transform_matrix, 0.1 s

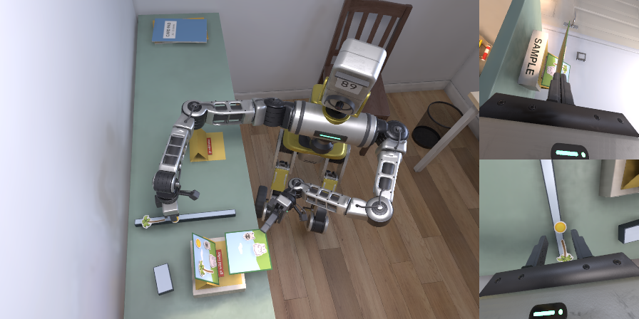R 462 -491 86, 0 0 -100, 91 41 0, 46. L 459 -167 100, 90 -43 0, 0 0 100, 0. Base. Camera 892 -221 1142, -55 -7 -83, -21 98 6
right matrix: -0.410 0.912 0.001 0.462 0.912 0.410 0.000 -0.491 0.000 0.001 -1.000 0.086; gripper: 0.046
left matrix: 0.430 0.000 0.903 0.459 0.903 -0.003 -0.430 -0.167 0.003 1.000 -0.001 0.100; gripper: 0.000
base: 0.000 0.000 0.000

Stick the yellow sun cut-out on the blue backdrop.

right matrix: -0.410 0.912 0.002 0.463 0.912 0.410 0.000 -0.490 0.000 0.001 -1.000 0.075
left matrix: 0.430 -0.001 0.903 0.459 0.903 -0.003 -0.430 -0.167 0.003 1.000 0.000 0.100
